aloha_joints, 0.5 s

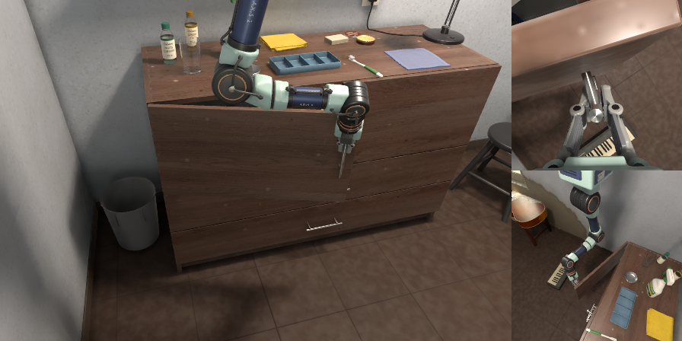R joints -78 -24 111 25 -80 -76, -49 238 741, -38 21 -90, 49 87 0, 12. Torso joints 301. Base. Camera 817 -235 1392, -77 17 -62, 21 98 1
[-1.368, -0.414, 1.931, 0.434, -1.393, -1.318, 0.12, 0.301, 0.000, 0.000, 0.000]

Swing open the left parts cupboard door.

[-0.763, -0.440, 1.946, 0.438, -1.554, -1.693, 0.00, 0.301, 0.000, 0.000, 0.000]
